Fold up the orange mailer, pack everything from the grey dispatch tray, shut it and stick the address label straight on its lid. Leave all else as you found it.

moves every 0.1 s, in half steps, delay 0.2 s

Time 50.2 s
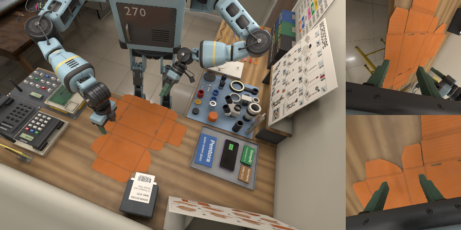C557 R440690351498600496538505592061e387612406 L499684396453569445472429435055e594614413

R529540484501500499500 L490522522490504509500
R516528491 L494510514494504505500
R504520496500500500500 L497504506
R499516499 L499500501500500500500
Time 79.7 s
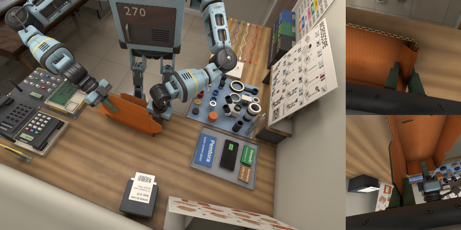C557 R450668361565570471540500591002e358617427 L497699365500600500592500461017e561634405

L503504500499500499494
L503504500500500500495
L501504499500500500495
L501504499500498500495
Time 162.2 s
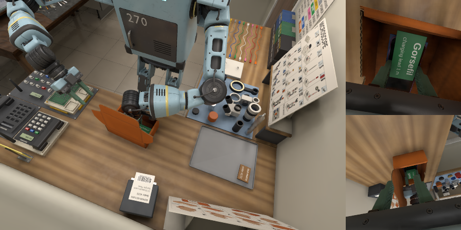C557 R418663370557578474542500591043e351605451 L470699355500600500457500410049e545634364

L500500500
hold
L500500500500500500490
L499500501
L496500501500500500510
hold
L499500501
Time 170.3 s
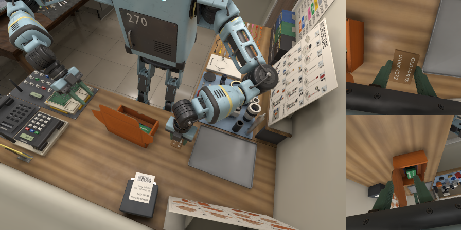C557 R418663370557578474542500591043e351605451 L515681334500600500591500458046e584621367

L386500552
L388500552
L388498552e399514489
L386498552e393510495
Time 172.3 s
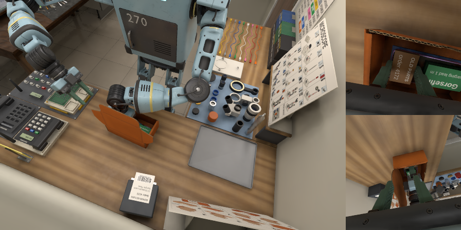C557 R418663370557578474542500591043e351605451 L455700362500600500590500457046e531638368

hold
L501492499
L504452499
L510412496500502500500
L530410489500508503500
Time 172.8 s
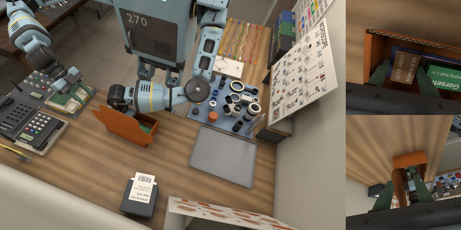C557 R418663370557578474542500591043e351605451 L455700362500600500590500457057e531638367

L548432484498520504500e557466473
L552460480497538508500e566470478
L549480480497552511500
L546490480496558514500
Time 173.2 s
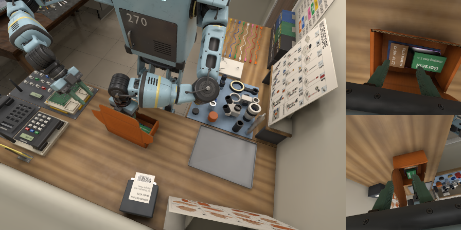C557 R418663370557578474542500591043e351605451 L461682360498600499587501451057e539631362

L546492480495562515500
L546492480494562514500
L546492480494562514500
L544492480495562515500
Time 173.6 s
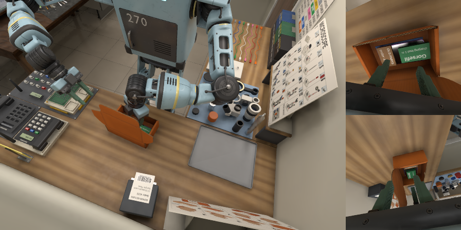C557 R418663370557578474542500591043e351605451 L472679355487599499558507419057e555627360

L544492480495562515500
L546492480495562515500
L546490480495562515497
L546490477495562515497
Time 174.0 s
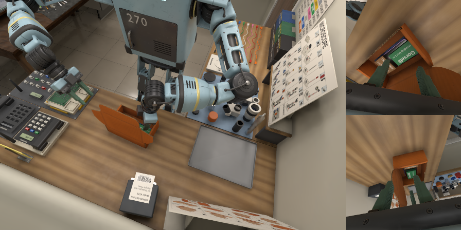C557 R418663370557578474542500591043e351605451 L482677351477597503514507401057e570623362

R500500497 L547488474496558520493e547478514
R502498485497500500500 L553478460503542530500
R506494471 L558466445512524540495
R509494462496502501500 L546458431513512542500
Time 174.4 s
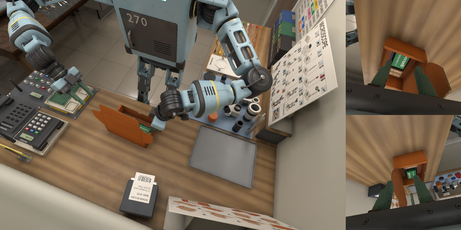C557 R418663370557578474542500591043e351605450 L492675346468594513468502405049e581619365

R508492461494502500500 L523454428511504539500
R504494469494502500500 L492460437504500526500
R501496477 L470470452498500513500
R501498486 L473482473
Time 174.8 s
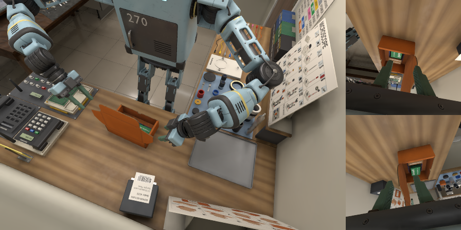C557 R420662363557577471542503590043e353605446 L502666332444579525457498410044e589618369

hold
R501500501
hold
hold
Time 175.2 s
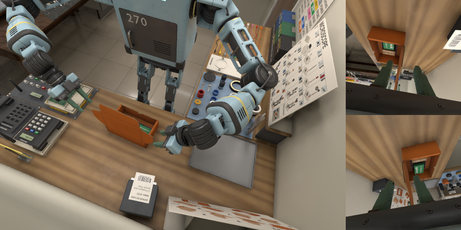C557 R420661359557576469543504590043e354606443 L497662325440576525457495410044e584618366

hold
L499500501
L499500501
hold
hold
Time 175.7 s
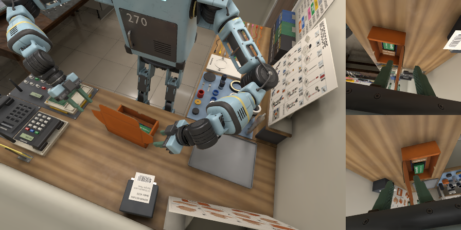C557 R420661360557576469543504590043e354606443 L497662326440576524457495410044e584618366

R516522491499498501500 L483522508499500499497
R532542482499498501495 L465542515499498499494
R539552478 L458552516500498500500
R536548481e524520467 L461548514e479518498
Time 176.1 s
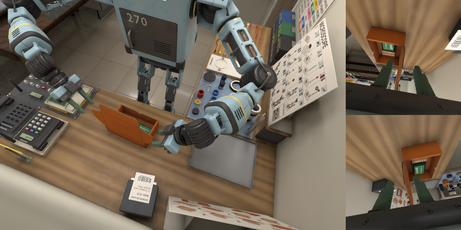C557 R422665358556577469542505591040e355606442 L495665327441577524457495410038e584619366

R532542485e521516473 L467542514
R523530487500500500476e517514480 L475530512500500500475
R513516494 L487518506
hold
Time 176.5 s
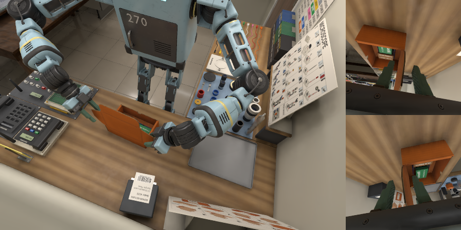C557 R430674354557577470542505591031e360612435 L487675330440577524458495409032e579624366

R500500500
R499500501500500500486 L499500501499500501486
hold
R499500499 L500500500500500500500
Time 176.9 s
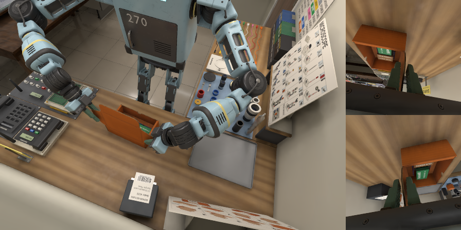C557 R431676354557577470542505591007e362613434 L486676330440577523458495409007e577625365

hold
R500500500500504500500 L500500500500496500500
R497500500499520499500 L499500501501480501500
R494500503499536499500 L496500504501462501500
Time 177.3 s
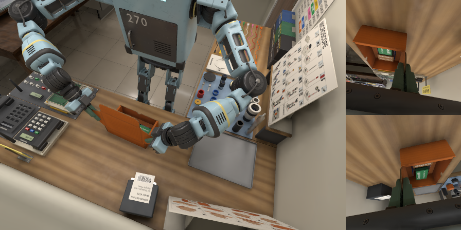C557 R431676354557577470542505591002e362613434 L486676330440577523458495409002e578625366

R493500501500546497500e489506524 L491500505503448500500
R490500498503552497500e494538529 L487500504507442499500
R489500494504558496500e504560529 L484500503509440498500e515510513
R490502492506560497500e512560519 L481502503509438498500e503534519
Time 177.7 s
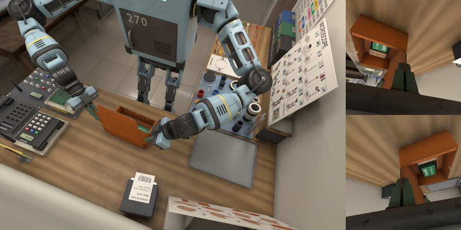C557 R430676354547576455566504575002e359612437 L484676331435576505488496401002e583625369

R491500490504560499500 L480502505506438497500e487556525
R492502488500562500500 L477502505504434499500e473566527
R495500488499562501500 L476502503501432499500e459564523
R495500488496564501500 L473504503500430500500
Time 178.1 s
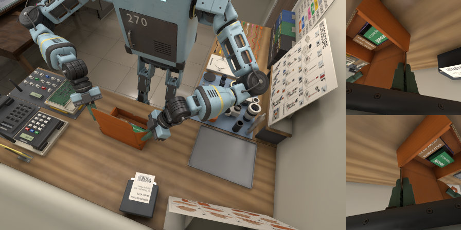C557 R427676353525577441592499539002e361624441 L480676332440576477534499406002e585631373

R496502487491564502500 L471506504497430503500
R496502487487560504500 L470506506493434507500
R496506490478552506500 L471510507487442512500
R496508493467538508500e538542498 L475512509475456517500
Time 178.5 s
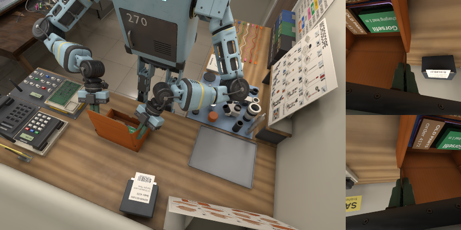C557 R426676351494574434600501491002e370634438 L474676333458574447577498437002e573645378

R496514498458524511500e526540514 L481516512466470520500
R496516504451512515500e518542529 L487520512459484523500e497538551
R500518508448504517500e518540535 L492522512454494523500e512530552
R505520512450500519500e521538529 L501522513454498520500e515526549
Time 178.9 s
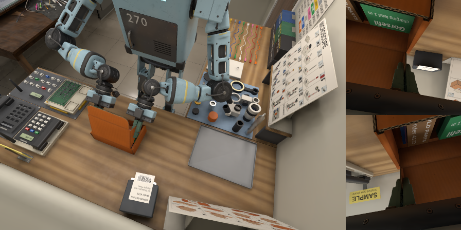C557 R424678350471555422594500465002e378643437 L470678334470553421593499464002e561658387

R508516509460500515500e520530519 L502518514464500514500
R505512506480500507500 L501512510483502508500
R504504502
R503502500499498501500
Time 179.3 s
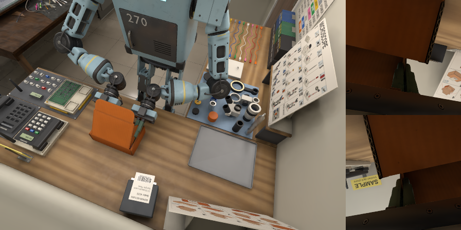C557 R425681352465524409593499464002e382651443 L470682337466522409594500465002e564664397

hold
hold
R504502499499498501522
hold
R501502499
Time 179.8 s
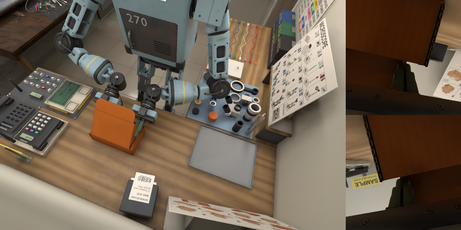C557 R425681352465523409593499464002e382651444 L470682337466521408594500465002e564664398

hold
R507496520
R525488564
R531478591504498504500e490508533
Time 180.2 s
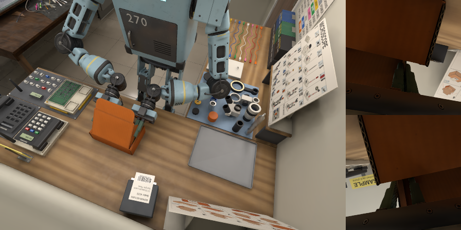C557 R425681352465522409593500464024e382652444 L469682337465523409593500464002e564664397

R519464583512492513500e473492524
R496452555521482524504e451466515
R473442530535472536500e428436503 L500502500500500500500
R460434509542464543500e420408492
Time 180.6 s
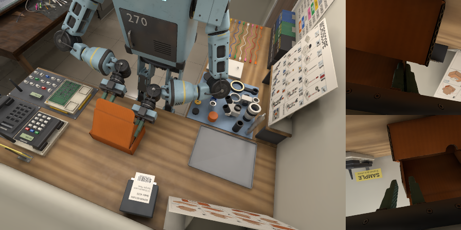C557 R430675369468526409595508469025e379652450 L469682337465522409593500464002e564664397

R461434495544460546500e427398482
R467436481544460546505e443394470
R476440462546460545500
R483442448546462545500
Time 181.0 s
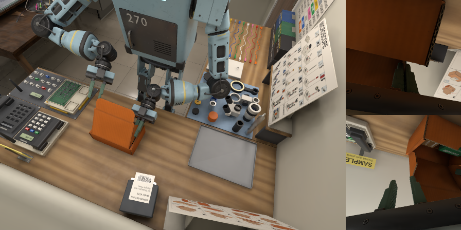C557 R423662371481546413590542503033e364635449 L469682337465522409593500464002e564664397

R484442444544462546500
R501454448543462545503
R529474452543464542500
R563494456541466539500e572448400
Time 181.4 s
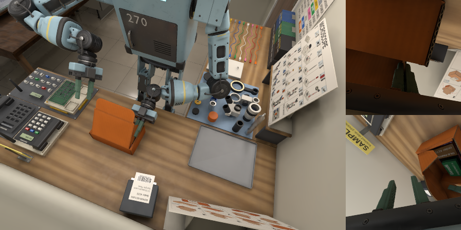C557 R419649360485567428565562544036e359613437 L469682337465522409593500464002e564664397

R590510462532472533500e594466399
R598516471523480525500e599484413
R585516480512490513500e582500439
R561516496504496504500e554508464
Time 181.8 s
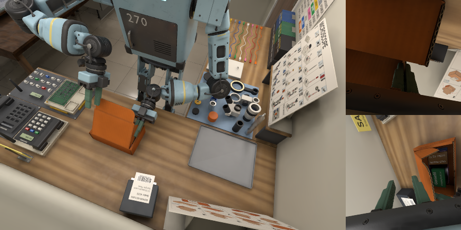C557 R435649351480581444535559573036e373602417 L469682337465522409593500464002e564664397

R536524519
R518532529
R509542525
R505552514504500499500
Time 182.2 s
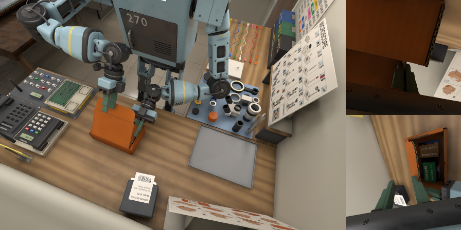C557 R446653352479582446530558576035e386603408 L469682337465522409593500464002e564664397

R499558499509500498500
R494556487516500494500
R491546478523500490500
R490538477529500487492
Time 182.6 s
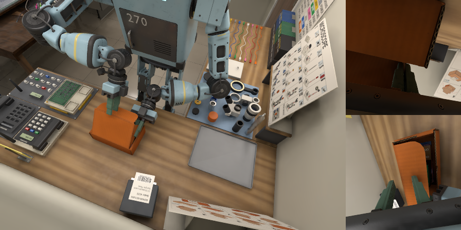C557 R447663353480584450531554578035e387608409 L469682337465521409593500464002e564664398

R488534475532500487500
R490526477527500489500
hold
R497506494
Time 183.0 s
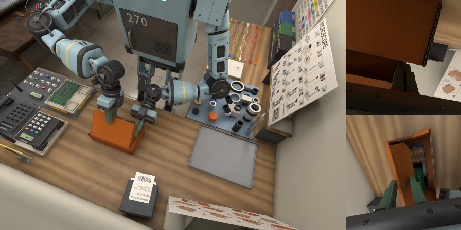C557 R445670349488594470534533588028e388611409 L469682337466522409594499465002e564664397

hold
R497502497
hold
hold
L499502501503502503522
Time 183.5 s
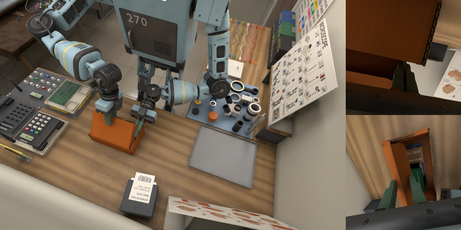C557 R445671348490596473535529589028e389611408 L469682337466522409594499465002e564664397

hold
hold
hold
L510496520
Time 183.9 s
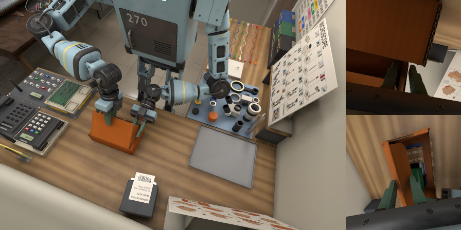C557 R445670348490596473535529589028e389611408 L469682337465523409593500464024e564664397

L526486565
L545480586e549502536
L562478565
R499508501494500503500 L567480523497500494500
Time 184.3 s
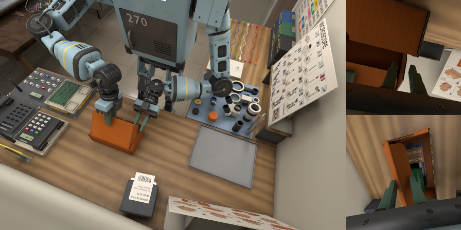C557 R445670348490596473535529589028e389611408 L473680346465523409593500464024e567664401

R501518510483500508500e493504504 L562486482495504480500
R503530516473500511500e493512507 L543494453492510464500
R505536517468500513500 L519498440490514450500
R505538517468500513500 L502502436490516441500e494466440
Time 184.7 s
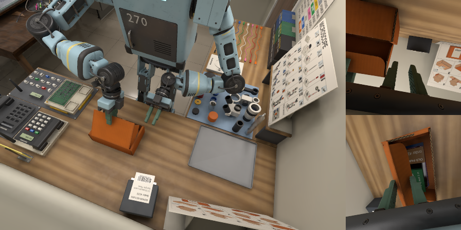C557 R445672350486592464533538586028e389611409 L487676349465525410592490462024e581660403

R503538516471500510500 L495504437490516439500e486468440
R504534513480500507500 L496504439489516437500e482468444
R502532511 L497504438489516437500e480468448
R504528510510500496507 L497504438489516437500e478468449
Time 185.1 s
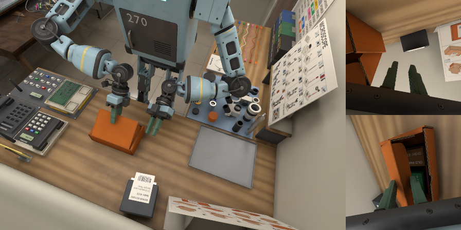C557 R447679353478580445529560575029e389617410 L487677336467532411573449454024e582652391

R502520511529500487500 L496504439490516436500e474468451
R502514511543500482509 L494504440490516436500e471468453
R502510514555500480500 L496502439490516439500
R503508516556500479507 L497504446492514443500
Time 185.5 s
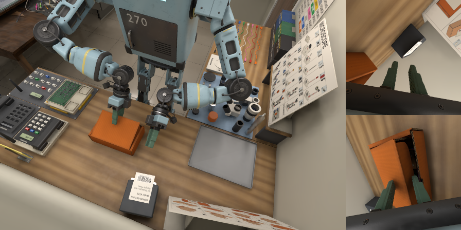C557 R448684356482587454531549581044e389619411 L487678322474539412535418454024e577645380

R506512516553502479500 L497504455492512453500
R506516513542502484500 L499502469495510467500
R505518509526500490500 L499500487
R504518507 L499500499499500496500
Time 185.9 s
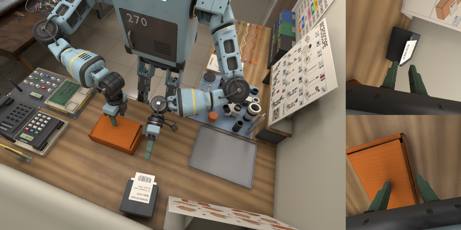C557 R449685359497600492536509593054e390618410 L487678310482542411496409458024e571640372

R501516504504500499500
R500514503503500500503 L500500500500500500500
hold
R490490501500500500495
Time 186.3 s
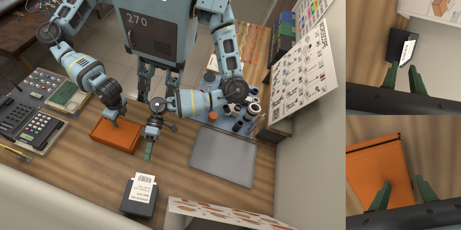C557 R449688359500600500536500593054e392620410 L486678310483542411491409459024e569639371

R472458499499500496500 L500500500
R448436496495500488484
R428446492493500477500
R413466487490500468491e410488565
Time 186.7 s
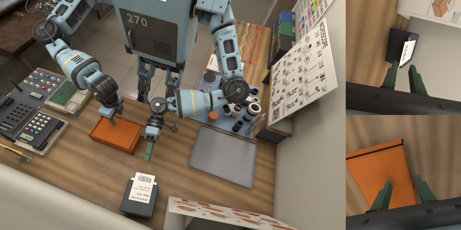C557 R445682359503600499536500593042e389619411 L487678310483542411492409459024e570639371

R405476484488500463500
R410478484486500464495
R424486488489500470500
R448490490491500478500
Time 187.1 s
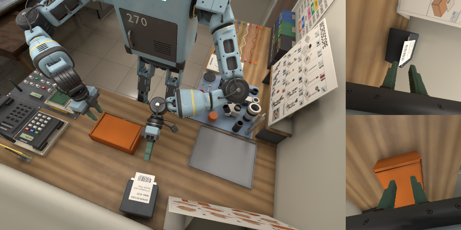C557 R426675357526596490536500593026e371616423 L486678310483542411492409459024e570639371

R476496495
hold
hold
hold
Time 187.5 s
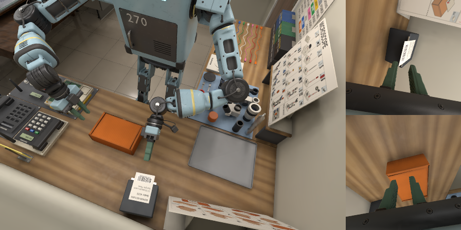C557 R416673355538591485536500593026e364617433 L486678310483542411492409459024e570639371

L496522463
L494540427
L492536429
L491520451e472496490
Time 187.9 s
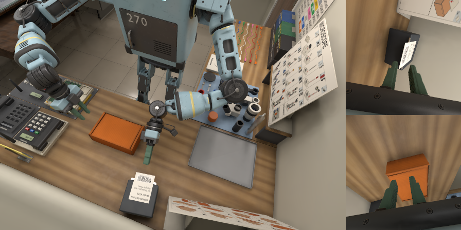C557 R416672355538591485536500593026e364617433 L486681304483542411492409459024e568639370

L493510471e481494491
L498506483500498500476
hold
hold
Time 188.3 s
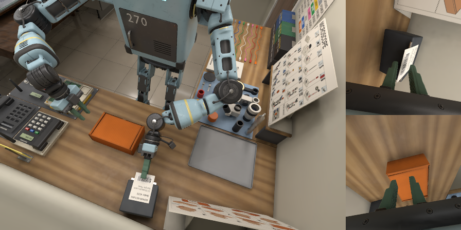C557 R416673355538591485536500593026e364617433 L485686295483542411492409459022e563639369

hold
hold
L501518501506500500500
R500498497 L501516501
